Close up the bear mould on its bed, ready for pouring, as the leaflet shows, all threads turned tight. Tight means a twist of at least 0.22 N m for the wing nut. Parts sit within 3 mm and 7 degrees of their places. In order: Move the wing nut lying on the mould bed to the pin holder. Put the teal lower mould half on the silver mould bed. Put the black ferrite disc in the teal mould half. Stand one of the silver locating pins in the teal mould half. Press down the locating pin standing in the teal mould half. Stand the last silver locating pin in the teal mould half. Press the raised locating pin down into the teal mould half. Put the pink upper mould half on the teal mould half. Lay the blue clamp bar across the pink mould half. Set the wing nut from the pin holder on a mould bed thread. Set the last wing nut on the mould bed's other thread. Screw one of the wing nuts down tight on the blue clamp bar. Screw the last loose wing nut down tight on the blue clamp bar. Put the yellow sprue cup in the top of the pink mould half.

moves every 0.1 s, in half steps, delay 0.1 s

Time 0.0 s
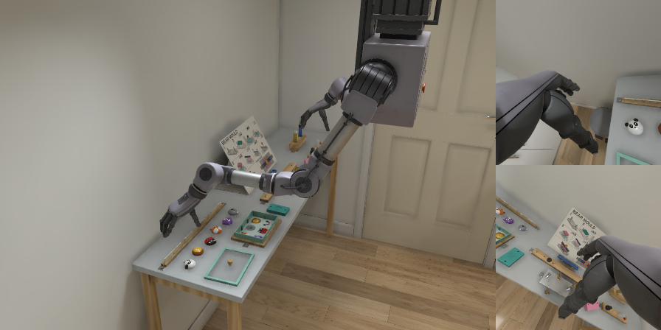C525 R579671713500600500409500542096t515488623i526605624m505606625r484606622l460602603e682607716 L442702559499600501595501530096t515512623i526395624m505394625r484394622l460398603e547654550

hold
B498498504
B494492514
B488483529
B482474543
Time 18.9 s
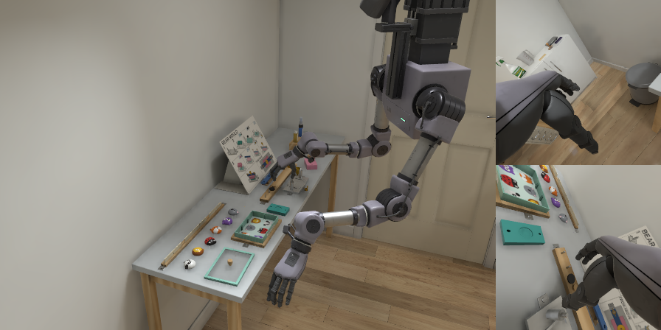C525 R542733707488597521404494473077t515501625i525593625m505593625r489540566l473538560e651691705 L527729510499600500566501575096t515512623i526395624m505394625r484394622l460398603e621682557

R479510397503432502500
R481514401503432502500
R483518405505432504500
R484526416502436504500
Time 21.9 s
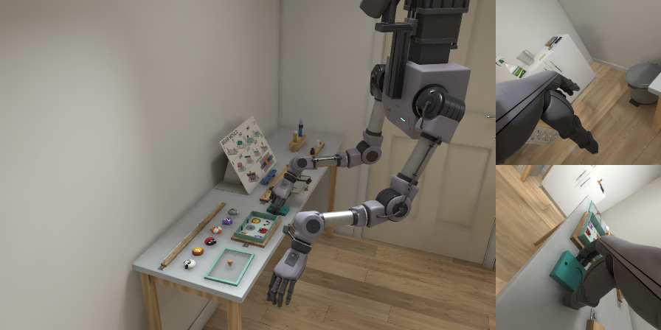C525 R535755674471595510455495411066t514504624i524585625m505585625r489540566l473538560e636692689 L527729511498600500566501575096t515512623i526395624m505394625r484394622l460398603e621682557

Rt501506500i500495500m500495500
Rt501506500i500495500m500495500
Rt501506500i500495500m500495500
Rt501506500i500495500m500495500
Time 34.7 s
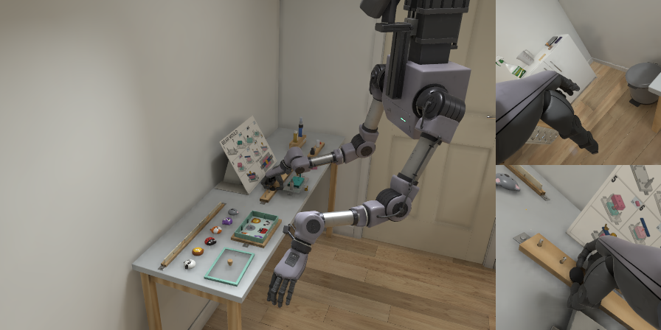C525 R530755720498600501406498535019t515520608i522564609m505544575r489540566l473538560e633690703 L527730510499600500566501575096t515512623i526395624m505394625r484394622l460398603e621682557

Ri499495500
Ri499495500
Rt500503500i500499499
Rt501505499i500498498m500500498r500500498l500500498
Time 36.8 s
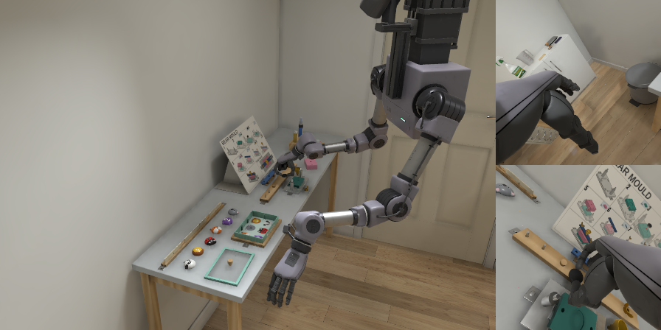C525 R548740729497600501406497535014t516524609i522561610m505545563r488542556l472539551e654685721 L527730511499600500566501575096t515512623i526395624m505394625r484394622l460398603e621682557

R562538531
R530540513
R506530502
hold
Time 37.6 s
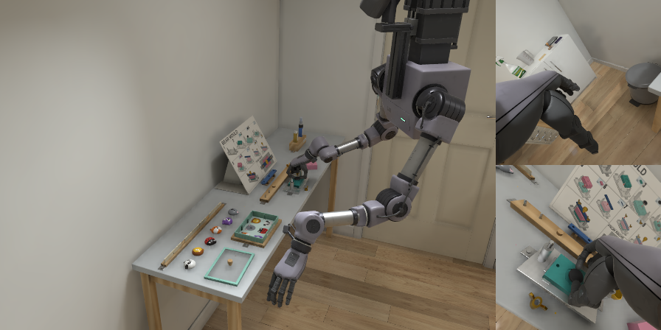C525 R562749737497600501406497535014t516524609i522561610m505545563r488542556l472539551e665680728 L527729511498600500566501575096t515512623i526395624m505394625r484394622l460398603e621682557

R494512498500498500500
R496516499
R498516499
R500510500
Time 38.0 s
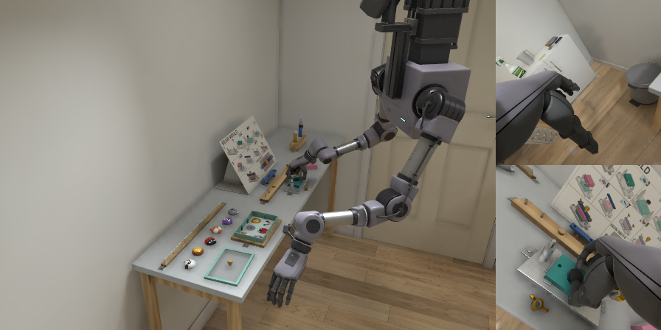C525 R561751736497600501406497534014t516524609i522561610m505545563r488542556l472539551e664681726 L527729510498600500566501575096t515512623i526395624m505394625r484394622l460398603e621682557

hold
hold
Rt500501500i500497499
Rt499500500i500499500
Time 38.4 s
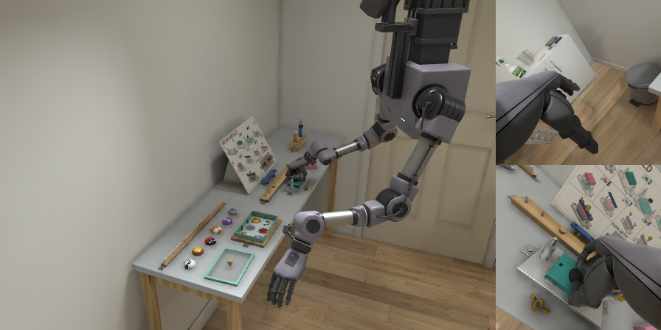C525 R561752736497600501406497534014t516524608i522561610m505545563r488542556l472539551e664681726 L527729510498600500566501575096t515512623i526395624m505394625r484394622l460398603e621682557

Rt500499500i500501500
hold
Rt500498500i500501500
Rt500498500i500502500
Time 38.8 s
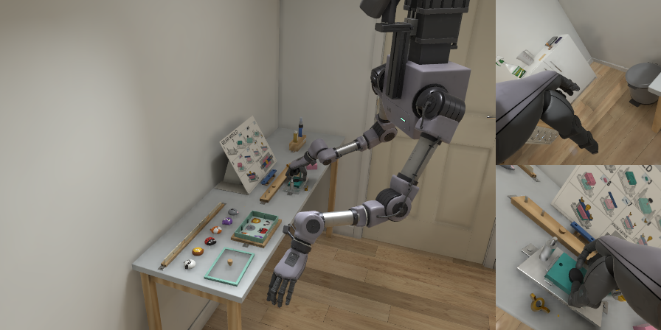C525 R561752736497600501406497534015t515523608i522562610m505545563r488542556l472539551e664681726 L527729511498600500566501575096t515512623i526395624m505394625r484394622l460398603e621682557

Rt500494500i500506500m500500501r500500501
Rt500490501i501512499m500499505r500499505l500499504
Rt500489501m500500506
Rt501491502m500500506r500499505l500499505
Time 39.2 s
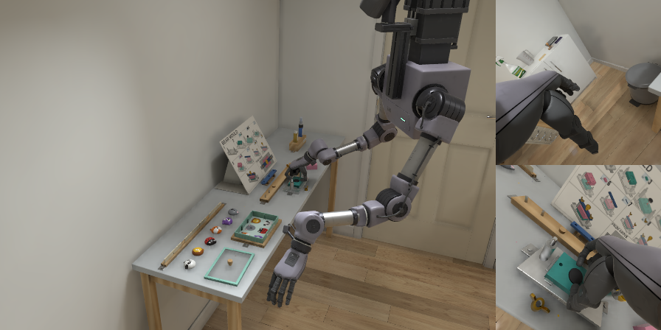C525 R561752736497600501406497534026t515517608i523571610m505544566r488541558l473539553e664681726 L527729511498600500566501575096t515512623i526395624m505394625r484394622l460398603e621682557

Ri500502500m500500506r500499505l500499504
Rm500499505r500499505l500499504
hold
Rt500499500r500500502
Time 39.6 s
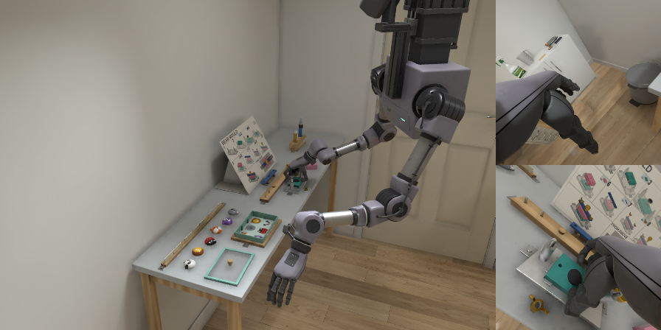C525 R561752736497600500406497534032t516512610i523575609m505544573r489540565l473537559e664681726 L526729511498600500566501575096t515512623i526395624m505394625r484394622l460398603e621682557

hold
Rt499500500
hold
R503498500t499501500
R503486500
R498466499t500502500
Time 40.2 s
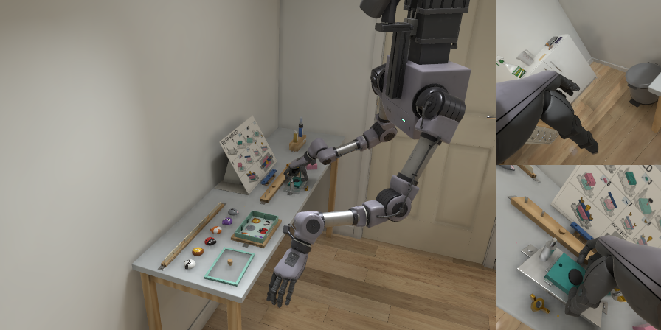C525 R561752736498600500406498534032t515512609i523575609m505544574r489540566l473537559e664681726 L527729510498600500566501575096t515512623i526395624m505394625r484394622l460398603e621682557

R492446497502498501500t500503499
R473442479506494502500t500503499
R444450451513486503500t500503499
R418466426518480504500t500503500
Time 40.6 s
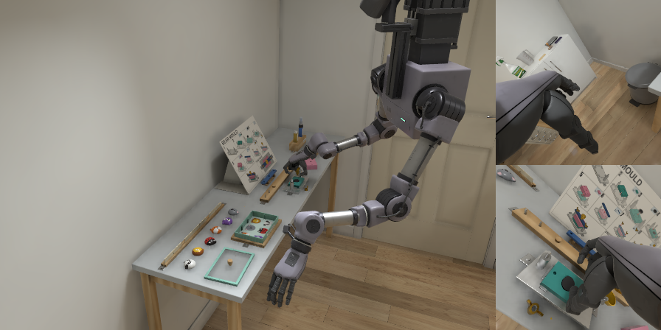C525 R559742735497600502405496532029t515515609i523575609m505544574r489540566l473537559e664679729 L527730511499600500566501575096t515512623i526395624m505394625r484394622l460398603e621682557

R407480414519478505500
R406492416521478506500
R406502416521478509500
R407512417518478509500
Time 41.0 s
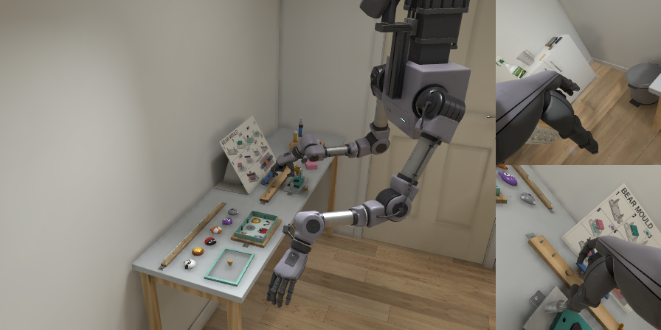C525 R540737719492598516402490516026t515518609i523575609m505544574r489540566l473537559e649690707 L527729510498600500566501575096t515512623i526395624m505394625r484394622l460398603e621682557

R418522426517482508500
R438526443512486507500
R461526462506490505500
R482518484503494502500
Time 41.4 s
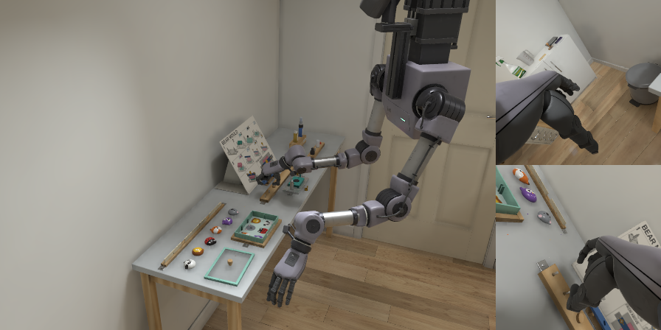C525 R522741703484595526401483500026t515518609i523575609m505544574r489540566l473537559e634692688 L526729510498600500566501575096t515512623i526395624m505394625r484394622l460398603e621682557

R494510495
hold
hold
hold
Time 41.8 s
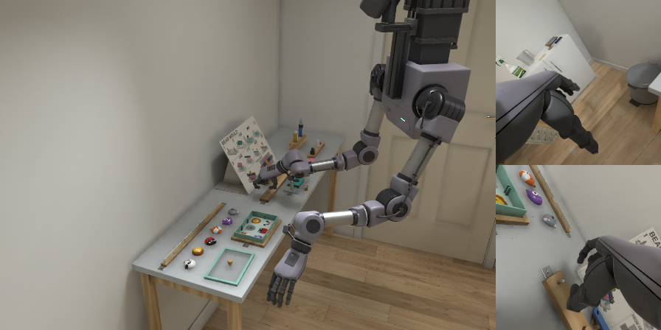C525 R519743701482595527402482497026t515518609i523575609m505544574r489540566l473537559e631692686 L527729511498600500566501575096t515512623i526395624m505394625r484394622l460398603e621682557

hold
R500508503t500502500i500499500
R500518503t500505500i499495500
R502522501502502501500i499492500
R502522501t500504499i499495500
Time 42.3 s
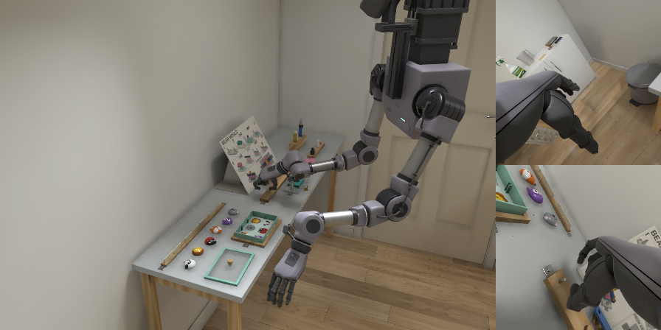C525 R519745701482595527402482497023t515520609i523573609m505544574r489540566l473537559e631692687 L527729510498600500566501575096t515512623i526395624m505394625r484394622l460398603e621682557

R502522501t500502500i499495500
R499522502t500502500i500497500
R500520500i500497500
R500520500t500503500
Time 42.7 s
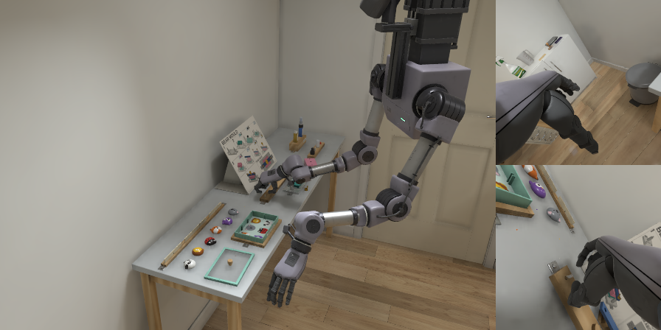C525 R520750701482594528402482498016t515524609i523566609m505544574r489540566l473537559e631692687 L527729511498600500566501575096t515512623i526395624m505394625r484394622l460398603e621682557

R500518500t500503500
R500516500t500501499i500498499
Rt501503498i500495498m500500497r500500497l500500498
R500502500t500501500i500500501m500500501r500500501l500500501
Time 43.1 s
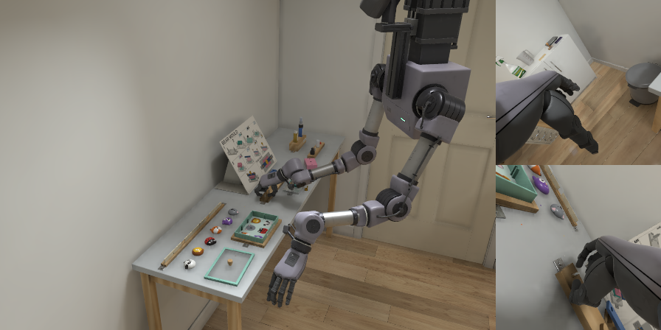C525 R520754701482594528402482498012t515527608i522564609m505544574r489540566l473537559e630691687 L527729510498600500566501575096t515512623i526395624m505394625r484394622l460398603e621682557

Rt500501500i500499500m500500501r500500501l500501500
Ri500503501l500500501
Ri500499500
Rt500504501i500496501
Rt500505501
